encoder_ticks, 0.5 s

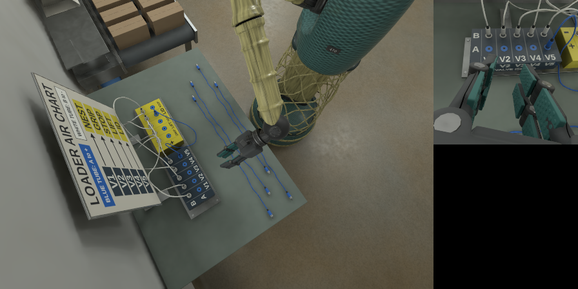R joints 126 22 38 102 70 68 132, 876 -209 998, 57 -47 -68, -73 -66 -16, 34. Torso joints 610. Base. Camera 1116 -165 1809, -32 -12 -94, -45 89 4
3486,2303,2484,3209,2847,2818,3551,34,610,0,0,2048

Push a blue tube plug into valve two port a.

3384,2241,2614,2983,3166,2880,3569,34,610,0,0,2048
